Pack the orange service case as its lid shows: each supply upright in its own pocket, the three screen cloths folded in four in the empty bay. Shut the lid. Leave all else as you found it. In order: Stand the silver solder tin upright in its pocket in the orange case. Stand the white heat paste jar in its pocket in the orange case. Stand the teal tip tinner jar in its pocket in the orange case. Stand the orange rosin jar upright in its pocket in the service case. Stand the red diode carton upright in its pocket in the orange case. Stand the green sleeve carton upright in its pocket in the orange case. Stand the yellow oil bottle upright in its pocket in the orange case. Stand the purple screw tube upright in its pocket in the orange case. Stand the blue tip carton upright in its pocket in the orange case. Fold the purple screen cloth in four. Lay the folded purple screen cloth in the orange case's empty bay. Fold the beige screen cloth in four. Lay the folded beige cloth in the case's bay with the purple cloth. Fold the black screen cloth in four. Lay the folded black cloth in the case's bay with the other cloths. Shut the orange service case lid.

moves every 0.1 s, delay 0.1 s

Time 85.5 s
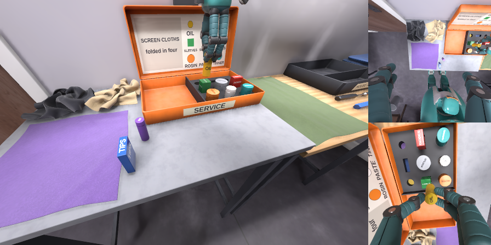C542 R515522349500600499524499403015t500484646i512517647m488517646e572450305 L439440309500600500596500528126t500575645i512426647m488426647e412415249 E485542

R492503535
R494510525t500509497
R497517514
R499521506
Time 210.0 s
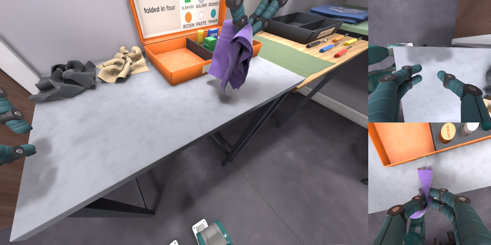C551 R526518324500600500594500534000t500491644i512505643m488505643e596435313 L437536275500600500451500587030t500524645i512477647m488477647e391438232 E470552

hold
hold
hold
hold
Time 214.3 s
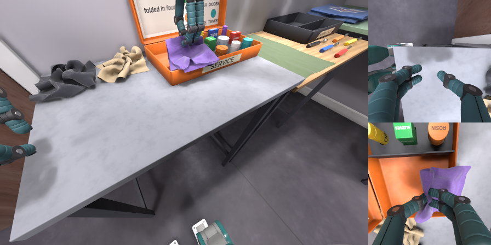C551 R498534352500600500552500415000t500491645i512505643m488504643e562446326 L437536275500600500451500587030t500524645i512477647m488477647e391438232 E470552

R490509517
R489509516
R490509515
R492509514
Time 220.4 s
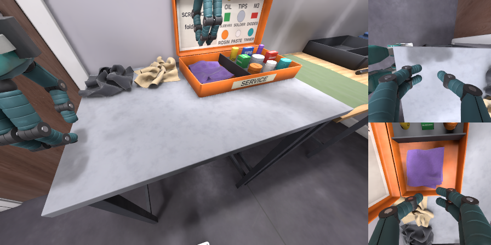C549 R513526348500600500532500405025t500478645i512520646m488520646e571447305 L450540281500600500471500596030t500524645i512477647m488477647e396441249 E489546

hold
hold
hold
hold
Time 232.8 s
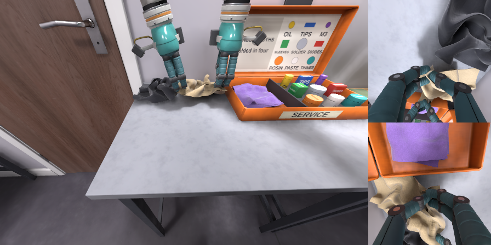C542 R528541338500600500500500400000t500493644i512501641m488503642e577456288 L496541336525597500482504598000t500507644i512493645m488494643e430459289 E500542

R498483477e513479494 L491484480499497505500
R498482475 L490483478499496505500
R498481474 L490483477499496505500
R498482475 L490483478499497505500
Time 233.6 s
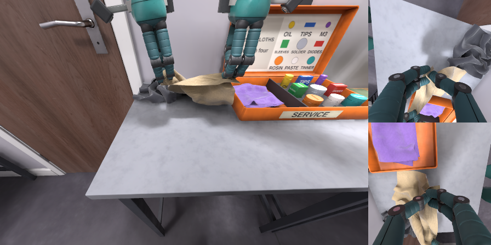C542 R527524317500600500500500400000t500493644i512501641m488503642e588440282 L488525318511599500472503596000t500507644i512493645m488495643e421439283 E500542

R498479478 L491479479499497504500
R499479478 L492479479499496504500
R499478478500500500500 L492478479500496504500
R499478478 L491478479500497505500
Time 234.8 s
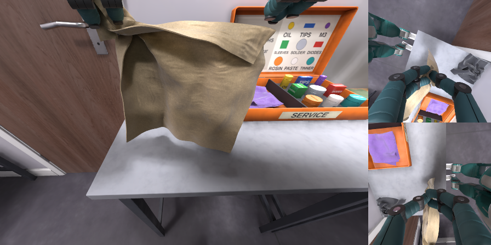C542 R526499290500600500500500400000t500494644i512500640m488502641e596423270 L479499292500600501463499593000t500507644i512493644m488495642e411419270 E500542

R500498498
hold
hold
hold
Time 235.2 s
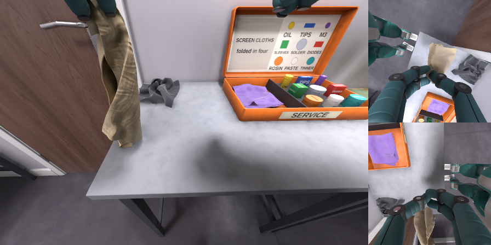C542 R526498289500600500500500400000t500494644i512500640m488502641e596423270 L479499291500600500463500593000t500507644i512493644m488495642e411418269 E500542

hold
R499500500
R499499500
hold
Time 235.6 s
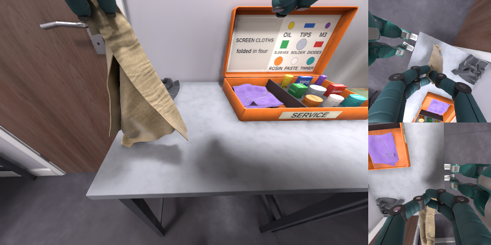C542 R526498289500600500500500400000t500494644i512500640m488502641e596423270 L480499291500600500463500593000t500507644i512493644m488495642e411418269 E500542

hold
hold
hold
hold
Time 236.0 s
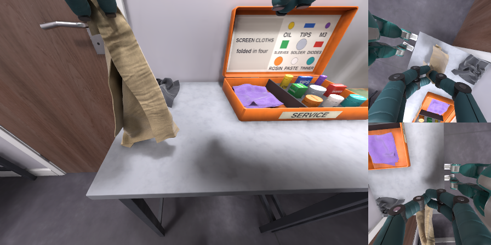C542 R526498289500600500500500400000t500494644i512500640m488502641e596423270 L480499291500600500463500593000t500507644i512493644m488495642e411418269 E500542

hold
hold
hold
hold
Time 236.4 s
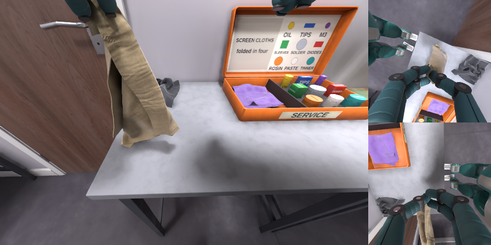C542 R526498289500600500500500400000t500494644i512500640m488502641e596423270 L480499291500600500463500593000t500507644i512493644m488495642e411418269 E500542

hold
hold
hold
hold
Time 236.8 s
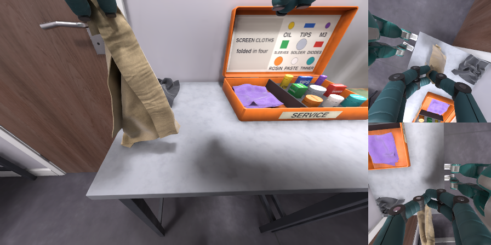C542 R526498289500600500500500400000t500494644i512500640m488502641e596423270 L480499291500600500463500593000t500507644i512493644m488495642e411418269 E500542

hold
hold
hold
hold
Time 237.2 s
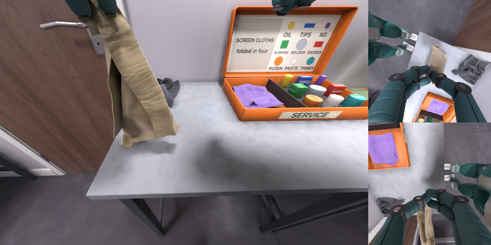C542 R526498289500600500500500400000t500494644i512500640m488502641e596423270 L480499291500600500463500593000t500507644i512493644m488495642e411418269 E500542

hold
R500506501500500504500t500490501i500515506m500514505
R499512501500500508500t500481501i500522506m500521505
R499519502500500513500t500479502i500523506m500527505
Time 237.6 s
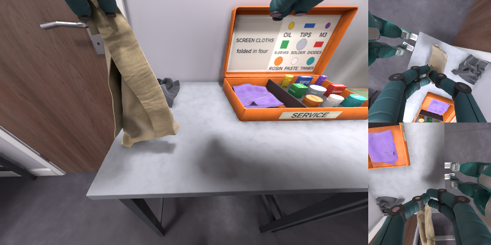C542 R526500290495600500500500400009t500486645i512511645m488512645e599425270 L480499291500600500463500593000t500507644i512493644m488495642e411418269 E500542

R499523502500500517500t500478501i500524502m500524502
R499525502500500518500
R498525503500500518500
R497526503500500518500
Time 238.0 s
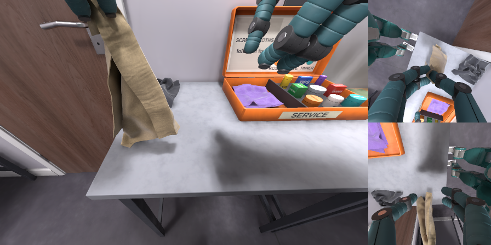C542 R524511291469595500500500400052t500465646i512534647m488534647e610436267 L480499291500600500463500593000t500507644i512493644m488495642e411418269 E500542

R496526503500500519500e521525491
R494524502501500519500
R493523501500500518500
R491521501500499518500
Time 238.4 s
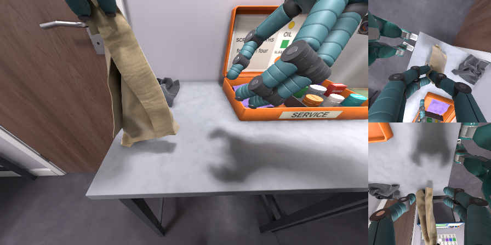C542 R521521291444583500500500400055t500464646i512535647m488535647e618447264 L480498291500600500463500593000t500507644i512493644m488495642e411418270 E500542

R489521502500500518500
R488520502500500519500
R488519502500500518500
R490517501501500515500
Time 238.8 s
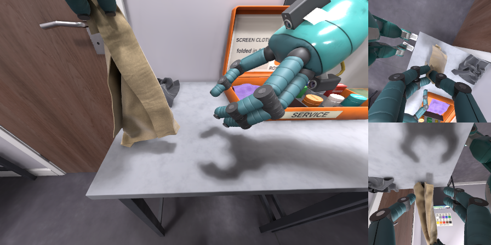C542 R516529292424565499500499400055t500464646i512535647m488535647e622463262 L480498291500600500463500593000t500507644i512493644m488495642e411418270 E500542

R492512501501500510500
R496505501500500505500
R498501500500500502500
hold
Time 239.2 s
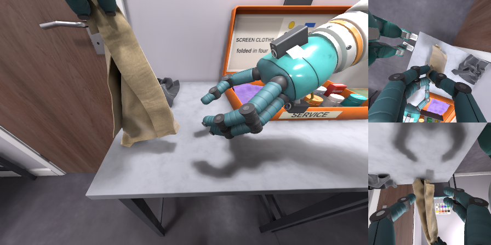C542 R513532292418557500500500400055t500464646i512535647m488535647e623471261 L479498291500600500463500593000t500507644i512493644m488495642e411418270 E500542

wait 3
R500501500t500501500i500499500m500499500
R497502500t500503500i500498500m500498500
R493503500t500510498i500493499m500493499
R488503500t500503500i500498500m500498500
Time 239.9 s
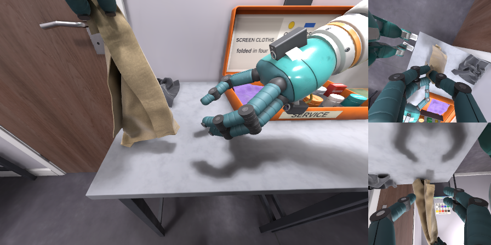C542 R512532292418557500500500400052t500465646i512534647m488534647e622471262 L480498291500600500463500593000t500507644i512493644m488495642e411418270 E500542

R485505499t500510498i500492499m500491499
R484505499t500498500i500500501m500500501
R484506499i500501500m500501500
R484505500t500495501
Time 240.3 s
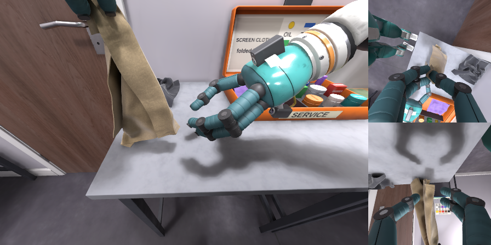C542 R506535292418557500500500400041t500471644i512529647m488529647e617472267 L480498291500600500463500593000t500507644i512493644m488495642e411418270 E500542

R484505499i500501500
R484505499
R485506499
R487505500
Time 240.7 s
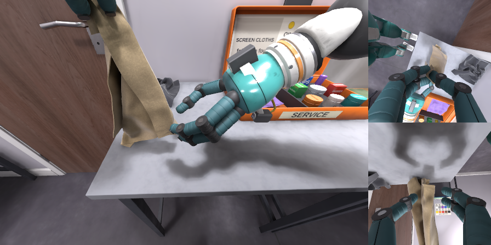C542 R499537292418557500500500400046t500468645i512531647m488531646e610471272 L480498291500600500463500593000t500507644i512493644m488495642e411418270 E500542

R491503500
R496501500
hold
R500500500
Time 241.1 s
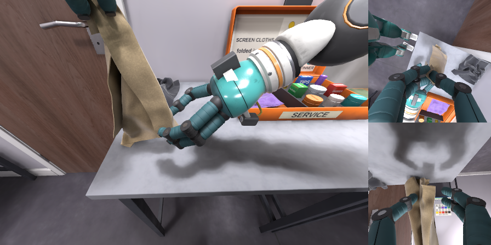C542 R496538292418557500500500400046t500468645i512531647m488531646e608471274 L480498291500600500463500593000t500507644i512493644m488495642e411418270 E500542

hold
Rt500504500i500496500m500496500
R499500500t500505500i500495500m500495500
R499500501i500495500m500495500
R499500502t500505500i500495500m500495500
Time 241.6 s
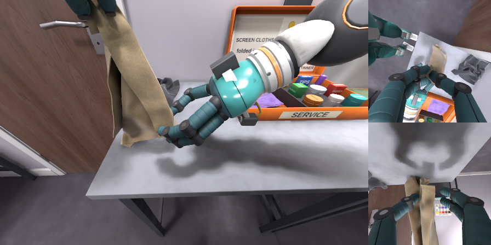C542 R495538292418557500500500400038t500472645i512527647m488527646e608470275 L480498291500600500463500593000t500507644i512493644m488495642e411418270 E500542

Rt500505500i500495500m500495500
Rt500505500i500495500m500495500
Rt500505500i500495500m500495500
Rt500504500i500495500m500495500
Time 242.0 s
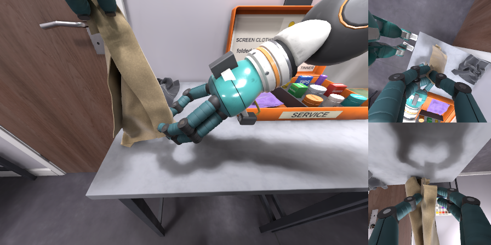C542 R495538292418558500500500400026t500478645i512521647m488521646e607471275 L480498291500600500463500593000t500507644i512493644m488495642e411418270 E500542

Rt500504500i500495500m500495500
Rt500504500i500495500m500495500
Rt500504500i500495500m500495500
Rt500504500i500495500m500495500
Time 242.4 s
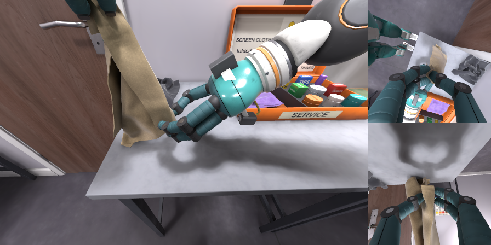C542 R495538292418557500500500400016t500483645i512515647m488516646e608471275 L480498291500600500463500593000t500507644i512493644m488495642e411418270 E500542

Rt500504500i500495500m500495500
Rt500504500i500495500m500495500
Rt500504500i500495500m500495500
Rt500504500i500495500m500495500
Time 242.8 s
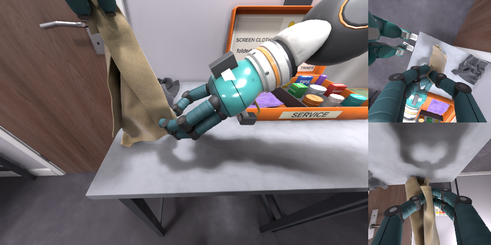C542 R495538292418557500500500400005t500488645i512510647m488510647e608471275 L480498291500600500463500593000t500507644i512493644m488495642e411418270 E500542

Rt500504500i500495500m500495500
Rt500504500i500495500m500495500
Rt500505500i500495500m500495500
Ri500494500m500494500
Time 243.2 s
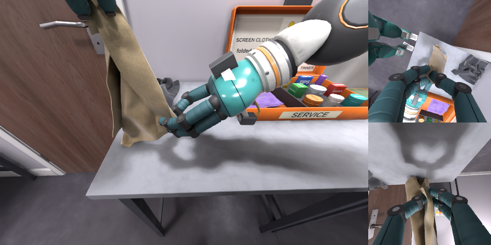C542 R495538292418557500500500400000t500490646i512506648m488506648e608471275 L480498291500600500463500593000t500507644i512493644m488495642e411418270 E500542

Rt500503499i500497499m500497499
Rt500512494i500490495m500490495
Rt500520490i500484492m500483492
Rt500524487i500481490m500480490
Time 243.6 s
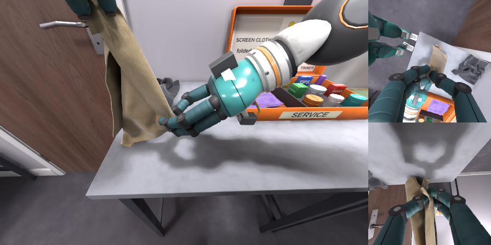C542 R495538292418557500500500400000t500492646i512504647m488505648e608471275 L480498291500600500463500593000t500507644i512493644m488495642e411418270 E500542

R501499500500500499500
R505496499500500496500 L500500499
R511492497500500491500 L500499499
R517489496500500487500e490447505 L499499498
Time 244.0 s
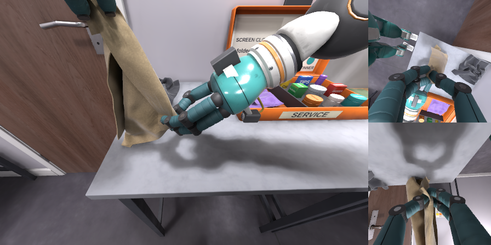C542 R498536292422563500500500400000t500492646i512503647m488505648e606463276 L480498291500600500463500593000t500507644i512493644m488495642e411418270 E500542

R520486496500500485500e490445501 L499499498
R521484496500500485500e492452497 L499499498
R520483497500500486500 L499499498e501497498
R518483497499500487500 L499499498
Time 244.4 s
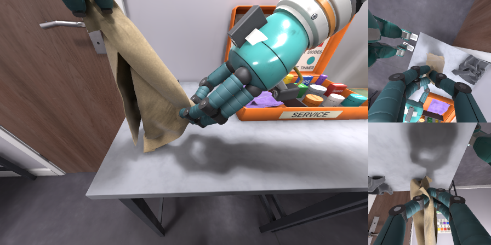C542 R507530290437578500500500400000t500492646i512503647m488505648e603442275 L479498290500600500463500593000t500507644i512493644m488495642e411418269 E500542

R517481497500500488500 L500498498
R516481496500500488500 L499500498
R515479497500500487500 L499499498
R514478497499500487500
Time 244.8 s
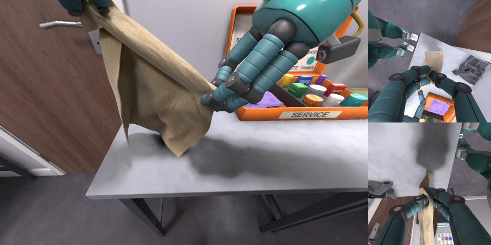C542 R514522289452588500500500400000t500492646i512503647m488505648e603431270 L479498289500600500463500593000t500507644i512493645m488495642e410417268 E500542

R512478497499500486500 L499499498
R510477497500500486500 L499499498
R509477497500500486500 L499498498
R508477496500500485500 L498498498
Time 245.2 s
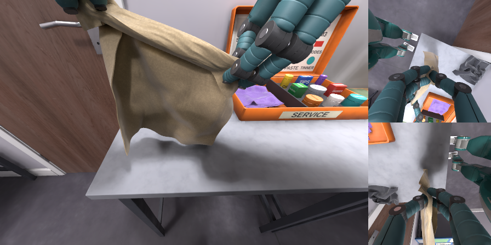C542 R519512288471596500500500400000t500492646i512503647m488505648e599421267 L479497288500600500463500593000t500507644i512493645m488495642e410417268 E500542

R507476497500500485500e480476495 L498498498
R505475497500500484500e477475495 L498499498
R504477496499500485500e477479496 L498499498
R503482497499500488500 L497499499
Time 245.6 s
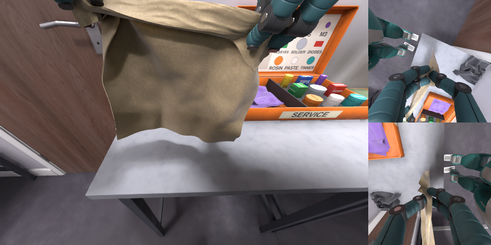C542 R522501286493600500500500400000t500492646i512503647m488505648e590411265 L479496287501600500463500593000t500507644i512493645m488495642e410416268 E500542

R503489498500500492500
R503496499500500496500
hold
hold
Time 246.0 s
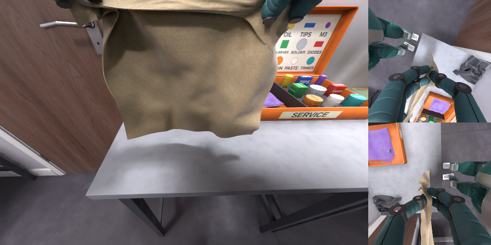C542 R522498286500600500500500400000t500492646i512503647m488505648e587408264 L479496287501600500463500593000t500507644i512493645m488495642e410416267 E500542

hold
hold
hold
hold
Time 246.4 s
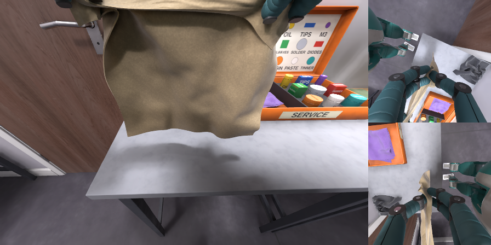C542 R522498286500600500500500400000t500492646i512503647m488505648e587408264 L479496287501600500463500593000t500507644i512493645m488495642e410416267 E500542

hold
hold
L497501499
hold
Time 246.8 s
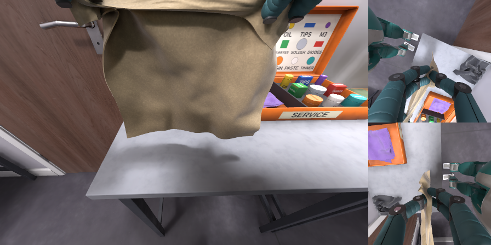C542 R522498286500600500500500400000t500492646i512503647m488505648e587408264 L479496287501600500463500593000t500507644i512493645m488495642e410416267 E500542

hold
hold
hold
hold
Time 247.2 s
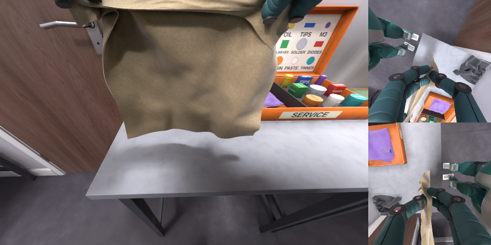C542 R522498286500600500500500400000t500492646i512503647m488505648e587408264 L479496287501600500463500593000t500507644i512493645m488495642e410416267 E500542

hold
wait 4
R500502500 L499500500
R499502500 L501500500
R499501501
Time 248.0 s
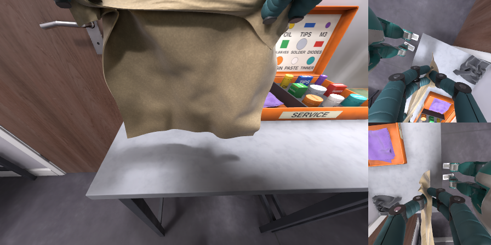C542 R522498285500600500500500400000t500492646i512503647m488505648e587408265 L479496287501600500463500593000t500507644i512493645m488495642e410416268 E500542

hold
hold
hold
hold
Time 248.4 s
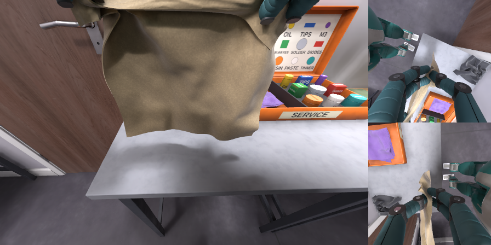C542 R522498286500600500500500400000t500492646i512503647m488505648e586408265 L480496287501600500463500593000t500507644i512493645m488495642e410416268 E500542

L499501501
R500502500
R500506500 L499504500
R500510500 L500508499
R499516500 L500513499
R499522499 L501517499
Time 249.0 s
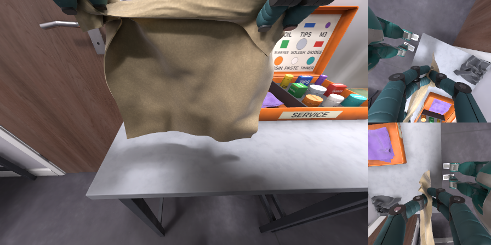C542 R522501285500600500500500400000t500492646i512503647m488505648e585410266 L480499287500600500463500593000t500507644i512493645m488495642e411417269 E500542

R499524501 L501520501
R499523504 L501520504
R499520509 L500519509
R499518513 L500518513
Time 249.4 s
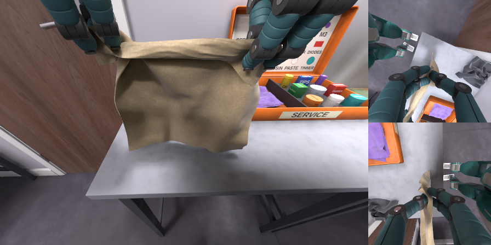C542 R521511286500600500500500400000t500492646i512503647m488505648e583414271 L480507288500600500463500593000t500507644i512493645m488495642e413421272 E500542

R499516516 L500515516
R500514518 L501514518
R501513519 L501514518
R501515518 L500514517
